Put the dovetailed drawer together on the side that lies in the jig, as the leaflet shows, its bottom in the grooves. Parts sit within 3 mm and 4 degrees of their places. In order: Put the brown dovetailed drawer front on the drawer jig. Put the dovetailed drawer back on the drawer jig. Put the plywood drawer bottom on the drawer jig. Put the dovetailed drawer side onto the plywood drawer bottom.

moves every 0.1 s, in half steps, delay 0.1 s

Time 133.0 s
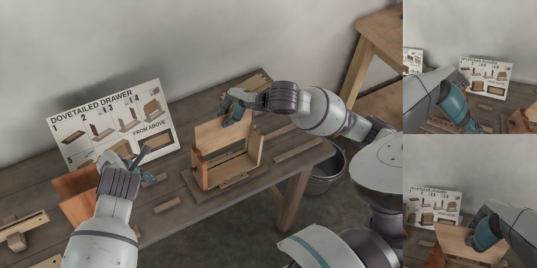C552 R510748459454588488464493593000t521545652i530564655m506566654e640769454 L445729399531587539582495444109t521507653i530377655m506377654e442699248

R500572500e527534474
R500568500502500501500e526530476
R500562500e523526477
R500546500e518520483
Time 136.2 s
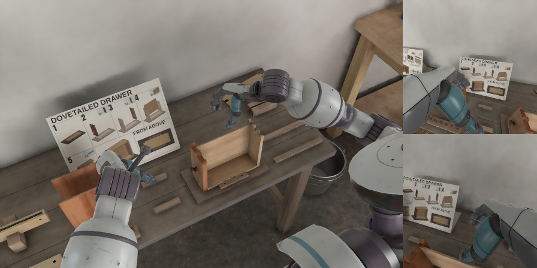C552 R509755476462590481456500590077t521508653i530605655m506605654e643765456 L444729399531587539583495444109t521507653i530377655m506377654e442699248

R516518601500492493500t500489500i500510500m500511500e509474515
R519530599502494492500t500492500i500508500m500508500
R523534596505494491500t500497500
R527540594508494491500
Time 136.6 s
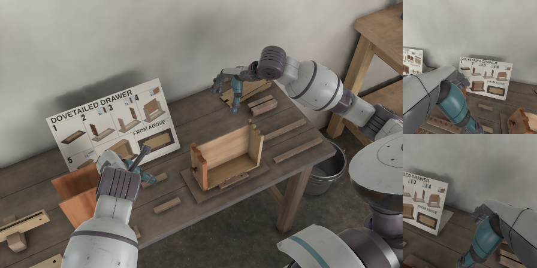C552 R513759497470592477450505587104t521494653i530618655m506619654e644759460 L445729399531587539583495444109t521507653i530377655m506377654e442699248

R528544592511496490500t500502500
R528546588512496488500
R529550583512496488500
R529552583513496489500
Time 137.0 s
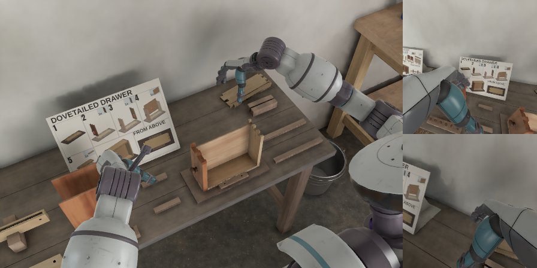C552 R519768517478596481447504584105t521495653i530620655m506620654e645756462 L445729399531587539583495444109t521507653i530377655m506377654e442699248

R532554583514498488500
R533556581514498488500e501488505
R532558578514498488500
R532558574516496486500
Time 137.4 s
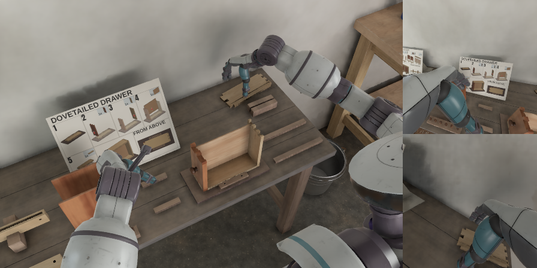C552 R526779536487599489445502583104t521495653i530620655m506620654e645754463 L445729399531587539583495444109t521507653i530377655m506377654e442699248

R529558567516496486500
R522550553513498489500
R515538537510498492500
R508522517506498494500
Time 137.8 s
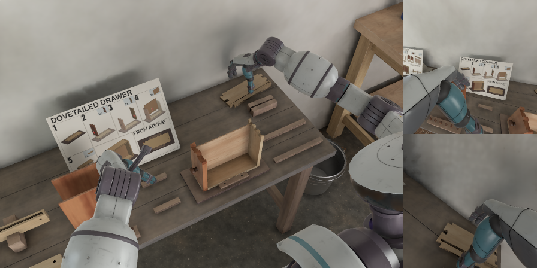C552 R533791551497600498442500582104t521495653i530620655m506620654e642753463 L445729399531587539583495444109t521507653i530377655m506377654e442699248

hold
hold
R500500500
R499504502
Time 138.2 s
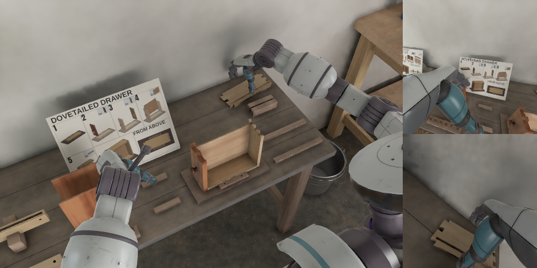C552 R534794553499600500442499581104t521495653i530620655m506620654e642753463 L445729399531587539582495444109t521507653i530377655m506377654e442699248

R496520502
R493536503502500501500
R491548504
R491550504
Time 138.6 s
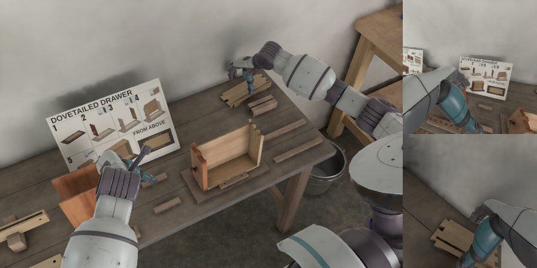C552 R533798553499600501442499581104t521495653i530620655m506620654e641754462 L445729399531587539583495444109t521507653i530377655m506377654e442699248

R496544502
R500534500
R502530501
R500528500e499504497
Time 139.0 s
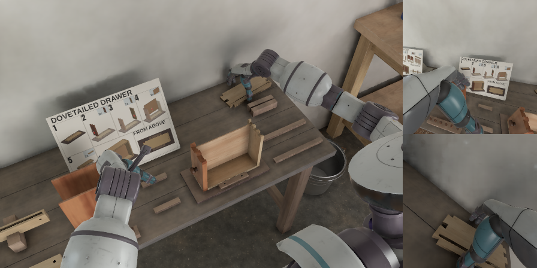C552 R532807554499600501442498581104t521495653i530620655m506620654e639758461 L444729399531587539582495444109t521507653i530377655m506377654e442699248

R500518500
R501512498
Rm500501501
hold
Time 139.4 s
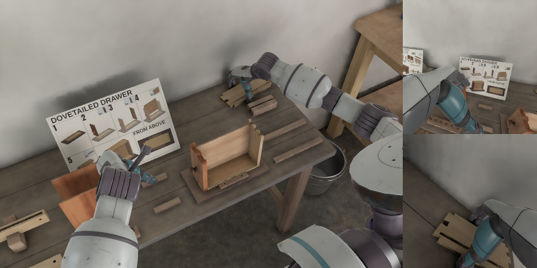C552 R532809554499600502442498581104t521495653i530620655m506620654e638758460 L445729399531587539582495444109t521507653i530377655m506377654e442699248

Rt500503501i499499500m500497501
R500506500500500500500t500507501i499495500m500494501
R500502500t500510500i500492500m500490500
R500502500500502500500t500512500i500490500m500488500
Rt500504500i500490500m500489500
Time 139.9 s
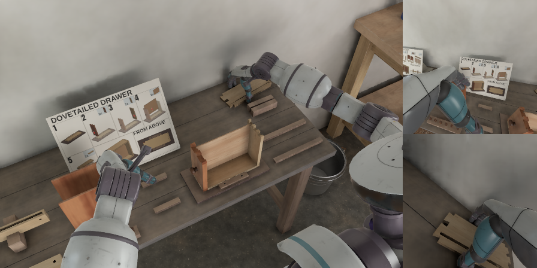C552 R532809554499600502442498581092t521500653i530613655m506612654e639758461 L445729399531587539582495444109t521507653i530377655m506377654e442699248

Rt501500500i500498500m500499500
Rt501513501i500496500m500498500
R500502500t501526500i500490500m500495499
Rt502536499i500483500m500490499
Rt502533498
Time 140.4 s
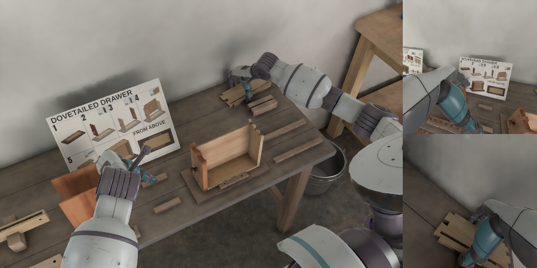C552 R532809554499600502442498582085t521503653i530609655m506609655e639758461 L445729399531587539582495444109t521507653i530377655m506377654e442699248

Rt502534497i500480499m500488498
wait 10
R500494500
R500486500
R499476502
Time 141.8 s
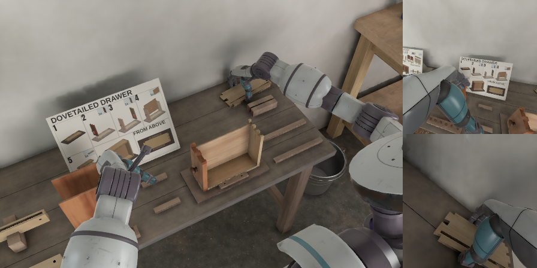C552 R532809554499600502442498582084t521505653i530609655m506609654e639758461 L445729399531587539582495444109t521507653i530377655m506377654e442699248

R500468500
R500454500
R500442500
R499438502
